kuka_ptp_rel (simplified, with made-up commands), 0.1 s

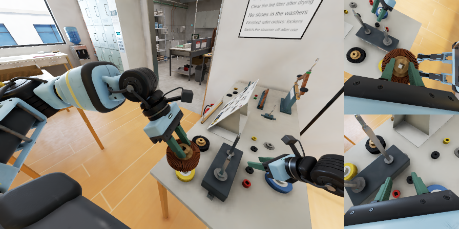R joints 106 54 -92 110 -112 44 19, 571 -177 888, 47 44 -76, 69 -73 1, 51. L joints 124 51 -82 125 -68 65 -17, 398 89 1050, -1 -57 -82, -100 1 0, 35. Torso joints 403. Base. Camera 195 35 1323, 73 32 -60, 40 -92 0

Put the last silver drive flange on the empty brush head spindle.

R: PTP_REL {A1 0.51, A2 -1.25, A3 -0.80, A4 -3.87, A5 -0.35, A6 -1.29, A7 1.19}
L: PTP_REL {A1 0.05, A2 0.01, A3 0.03, A4 0.00, A5 0.03, A6 0.03, A7 0.01}
L: GRIP(23.3)
